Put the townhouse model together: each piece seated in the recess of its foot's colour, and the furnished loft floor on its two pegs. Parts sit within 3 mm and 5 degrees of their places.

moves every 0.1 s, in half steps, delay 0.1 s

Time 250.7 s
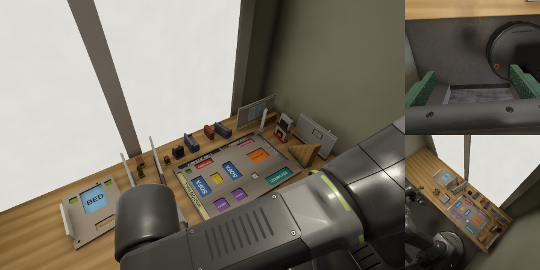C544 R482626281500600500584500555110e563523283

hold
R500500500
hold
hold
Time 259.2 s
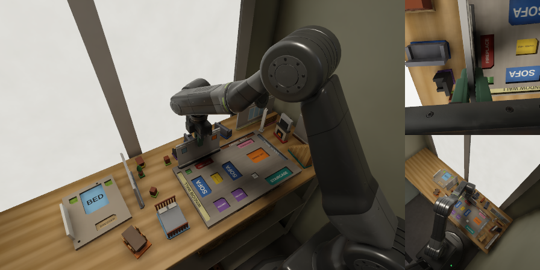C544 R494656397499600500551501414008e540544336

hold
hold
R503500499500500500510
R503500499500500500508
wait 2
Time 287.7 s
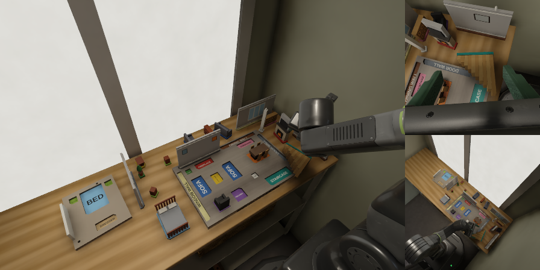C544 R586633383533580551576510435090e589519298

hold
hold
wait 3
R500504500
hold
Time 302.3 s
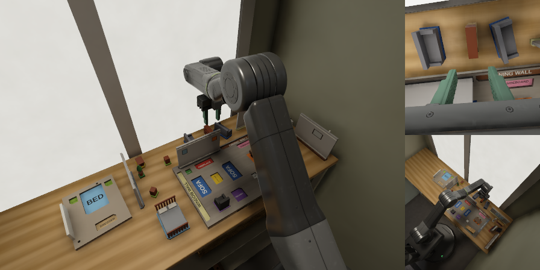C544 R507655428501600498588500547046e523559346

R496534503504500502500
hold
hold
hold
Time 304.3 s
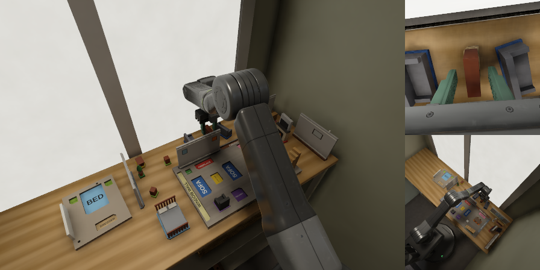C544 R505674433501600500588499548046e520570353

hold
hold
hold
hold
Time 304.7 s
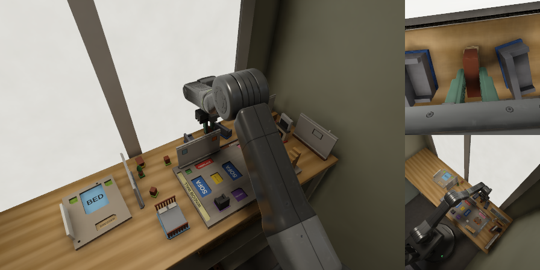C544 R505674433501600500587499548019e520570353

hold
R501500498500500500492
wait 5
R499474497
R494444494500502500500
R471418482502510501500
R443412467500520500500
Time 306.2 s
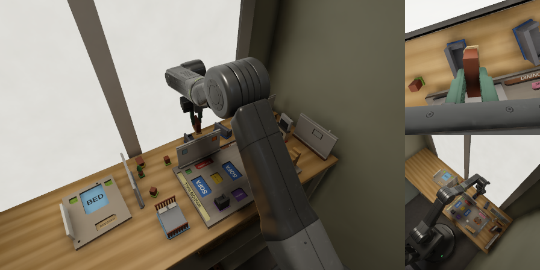C544 R489652424501600501595499530019e514559342

R403474423498540499500
R405476420500540500500
R407476416499540502500
R410476413499538502500
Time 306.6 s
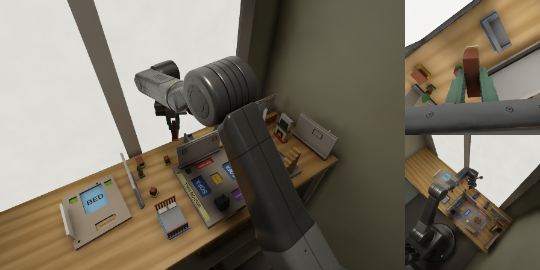C544 R467646408501600500600499501019e506554331

R415476409500538500500
R418476406500540500500
R420474403500540500500
R424476400499540502500
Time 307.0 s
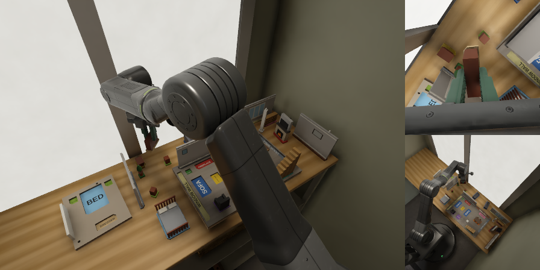C544 R449641389501600500596499472019e500549319

R429476396499538502500
R433476396500538500500
R435478393500538500500
R438482392499538502500
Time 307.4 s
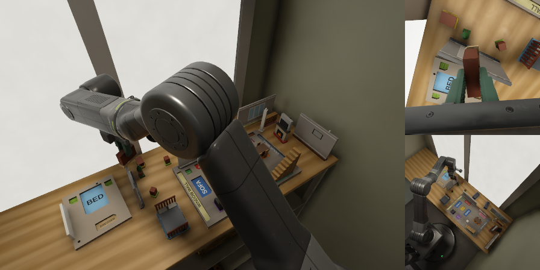C544 R433636367500600500584500446019e495545307

R443502390499538502500
R448528393500536500500
R458566409500530500500
R467596430499522502500
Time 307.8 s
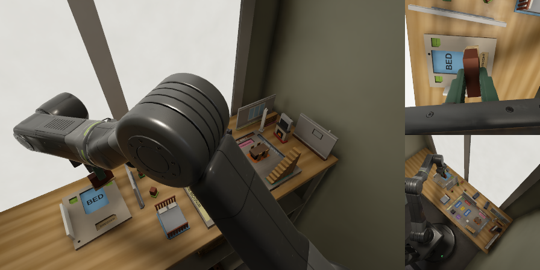C544 R420636344500600500567500425019e491544295

R481616456499514502500
R492618473500508500500
R499598488
R500568496
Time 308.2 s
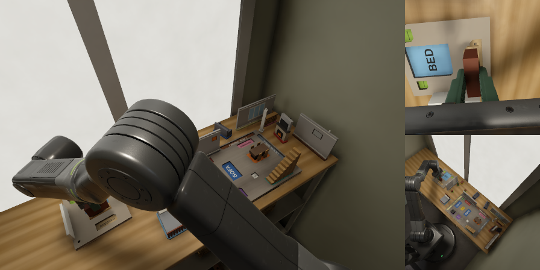C544 R415659333500600500557500418019e482551293

R501534498
hold
R502500501
hold
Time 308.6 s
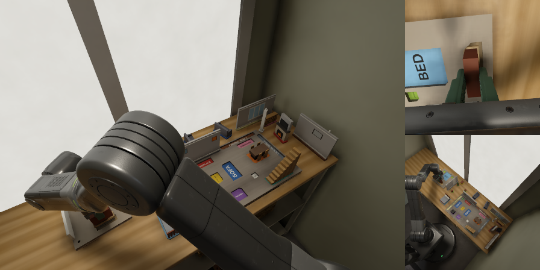C544 R415668332500600500557500418019e479554294

hold
R503500499
R505500496
R509500491
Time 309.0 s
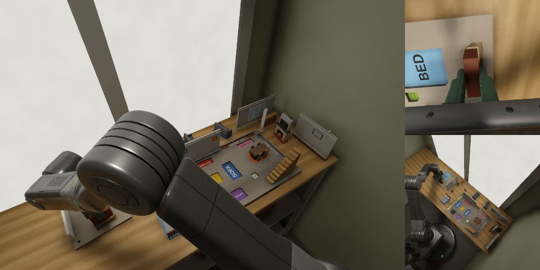C544 R415668332500600500557500418019e479554294

R509500491
hold
R503500499
hold
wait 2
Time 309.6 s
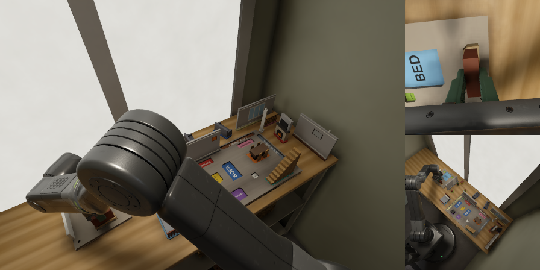C544 R416668331500600500557500418019e479553293

hold
R502500501
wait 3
R502504501
R502508501500498500500
R501510498
R501508498
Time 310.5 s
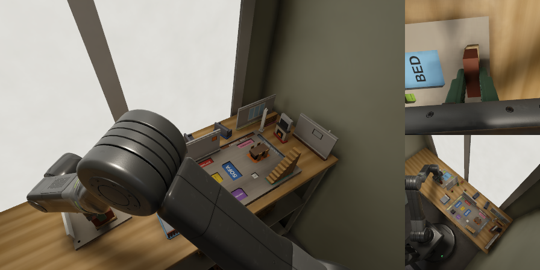C544 R416669331500600500557500418019e479554293

R503508499
R502508501
R503508499
R503510499
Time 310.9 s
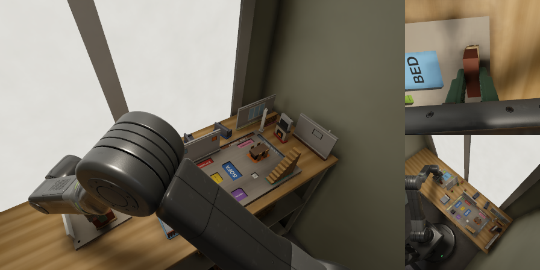C544 R416671331500600500558500418019e478555293

R501508498
R500508500
hold
hold
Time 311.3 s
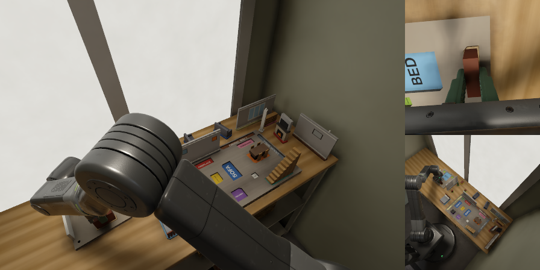C544 R416672331500600500558500418019e478556294

hold
R503500499499500502510
R503500499499500502508
hold
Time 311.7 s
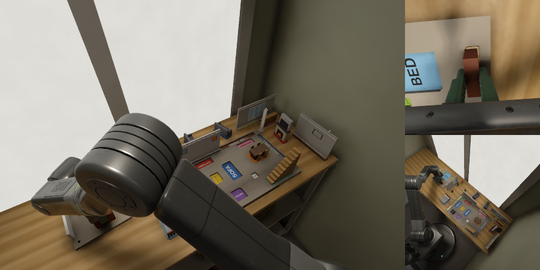C544 R416673331499600500558500418019e478556294

hold
hold
hold
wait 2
R500472500
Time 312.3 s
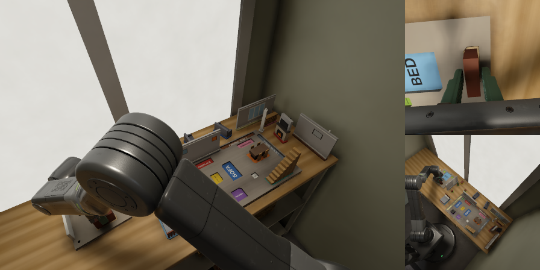C544 R416673331499600500558500418027e478555294

R502442501500496500508
R512422507500478500500
R524422515500458500500
R532434521500440500500
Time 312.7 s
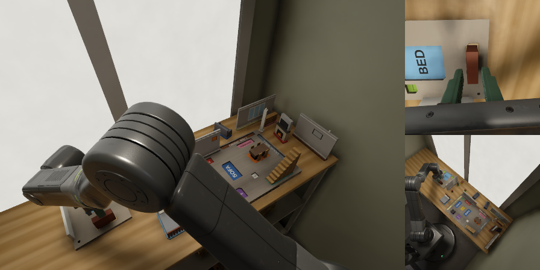C544 R418660332499600500566500425027e482551293

R536454522500428500500
R540470523501422498500
R539476525500422500500
R539480525500422500500
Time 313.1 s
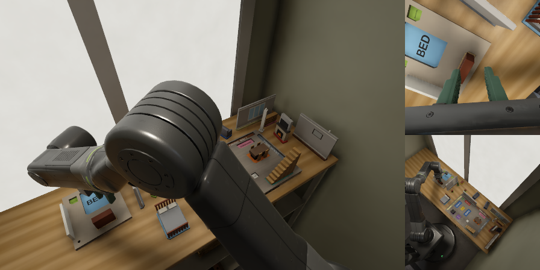C544 R425651337500600500595500469035e490544293

R539482525500422500500
R538482523500424500500
R535482523500428500500
R529486518501440498500
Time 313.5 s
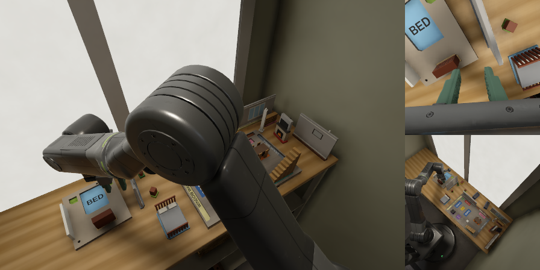C544 R433646342500600499597500524035e496540295

R520490513501458498500
R511496506500478500500
hold
hold
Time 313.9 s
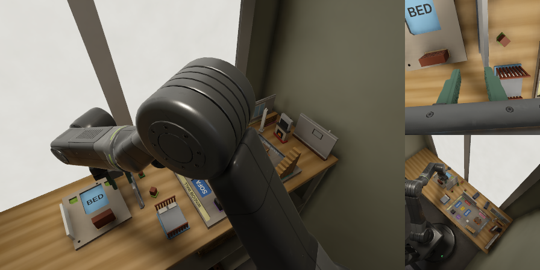C544 R436645345500600500587500549035e499539296

hold
hold
R497502528
R493504555
R490508574
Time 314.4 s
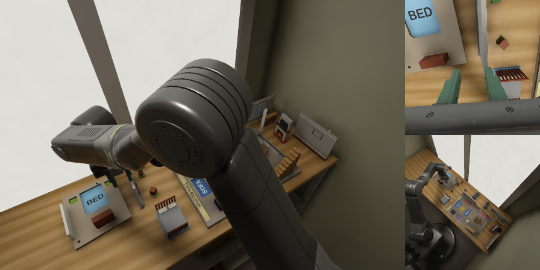C544 R436645349500600500587500549035e498539297

R490510574
R492536557502502501500
R495562536
R498572517
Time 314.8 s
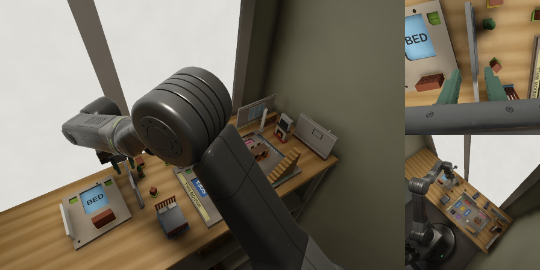C544 R434650362500600500588500548035e493546306

R501564507
R503538499
hold
hold
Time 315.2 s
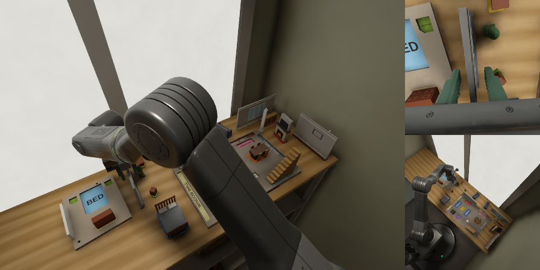C544 R433661364500600500588500548035e489552309

R501500498500500500465
hold
hold
hold
hold
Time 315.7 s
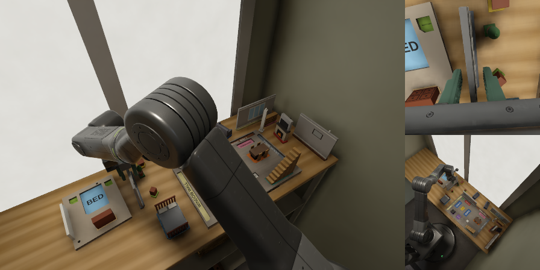C544 R433661363500600500588500548020e489552309

hold
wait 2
R502470501
R502436501
R502396501
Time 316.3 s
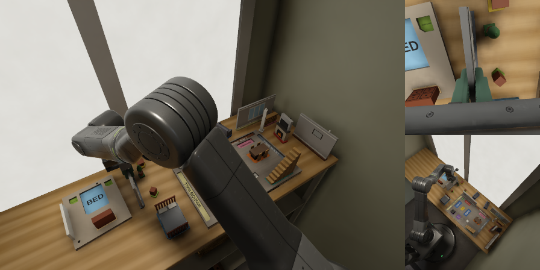C544 R433659364500600500588500548008e490551309

R504376502500502500500
R509372509500506500500
R514390516500510500500
R524432531500520500500
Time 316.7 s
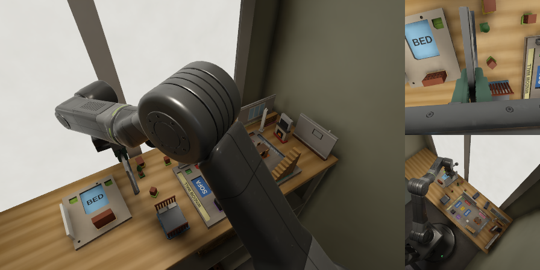C544 R434635364500600500589500546008e497543305

R537474545500530500500
R555500563500546500500
R568508577500556500500
R576512582500562500500
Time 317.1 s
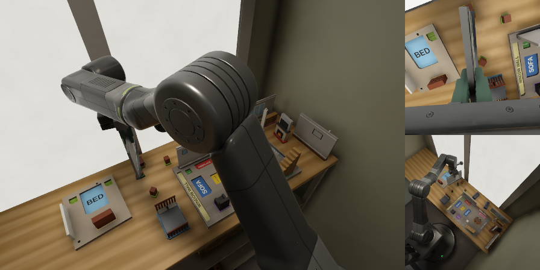C544 R442626374500600500597500525008e502542308

R580514579500564500500
R585514575500564500500
R588514570500564500500
R590512564501564498500
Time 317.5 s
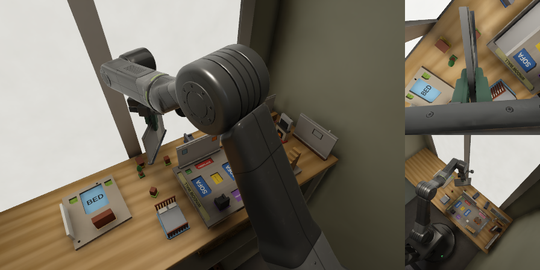C544 R458628391500600499598500479008e507543317

R591512560501564498500
R593512554502564501500
R596512549502566501500
R599512544501566498500
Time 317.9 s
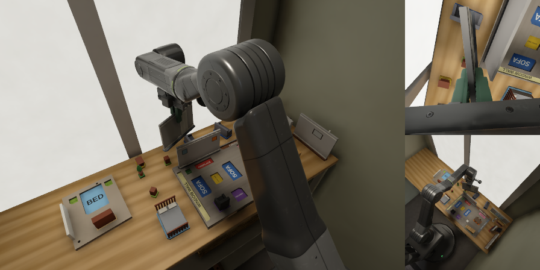C544 R477631404500600500577500436008e515544324

R602514539501566498500
R603512532500564500500
R606510527500564500500
R606512523500564500500
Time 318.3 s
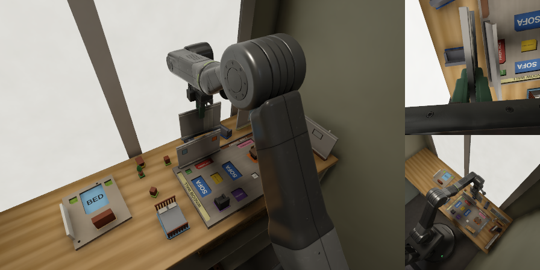C544 R499634413500600500538500407008e524544329

R609512517501566498500
R610512511501564498500
R610512507500564500500
R613512501500564500500
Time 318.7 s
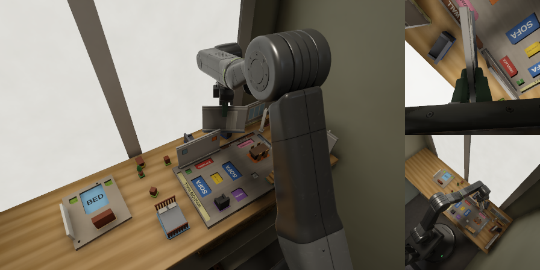C544 R522637417500600500490500400008e533543332

R615512498500562500500
R615512493501560498500
R613512488501560498500
R611510482501560498500
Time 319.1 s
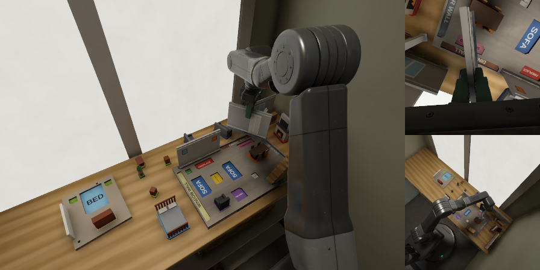C544 R546639417500600500447500415008e544541333

R608514481500556500500
R586528483500544500500
R559544486500530500500
R530556491501516498500
